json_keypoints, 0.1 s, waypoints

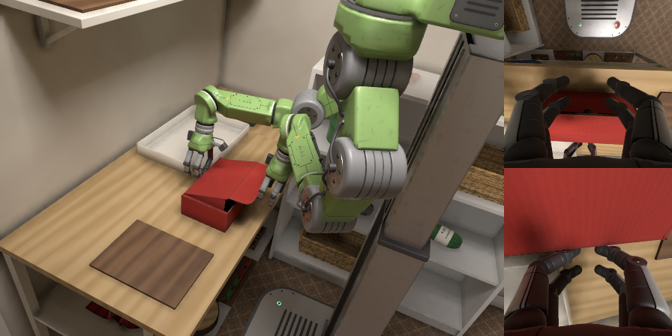R 523 -61 76, 1 21 -98, 3 98 21, 20, tips 18 -18 146, 18 18 146, -18 18 146, -18 -18 147. L 254 -48 114, 13 -4 -99, 2 100 -3, 55, tips 19 36 146, 18 -36 146, -18 -36 147, -18 36 147. Base. Camera 43 831 854, 25 -77 -59, -91 -39 13
{"right": {"points": [522.6, -86.3, 193.0, 522.9, -80.9, 71.4, 524.0, -41.8, 79.7], "thumb": [18.3, -18.1, 146.4], "index": [18.4, 17.9, 146.2], "middle": [-18.4, 17.8, 146.4], "ring": [-18.4, -18.0, 146.9]}, "left": {"points": [238.0, -43.7, 232.7, 254.8, -10.6, 112.6, 253.0, -85.6, 115.1], "thumb": [18.6, 35.6, 146.2], "index": [18.4, -35.5, 146.4], "middle": [-18.4, -35.6, 146.6], "ring": [-18.4, 36.2, 146.8]}, "base": [0.0, 0.0, 0.000]}

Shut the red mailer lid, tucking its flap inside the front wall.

{"right": {"points": [523.5, -85.7, 192.8, 523.6, -80.8, 71.2, 524.3, -40.7, 79.7], "thumb": [18.3, -18.7, 147.2], "index": [18.4, 18.2, 146.3], "middle": [-18.4, 18.2, 146.5], "ring": [-18.4, -17.7, 146.8]}, "left": {"points": [256.3, -44.5, 228.2, 273.3, -11.1, 108.2, 272.3, -86.4, 110.7], "thumb": [18.6, 35.7, 146.2], "index": [18.4, -35.8, 146.5], "middle": [-18.4, -35.7, 146.6], "ring": [-18.4, 36.8, 147.3]}, "base": [0.2, -0.2, 0.000]}
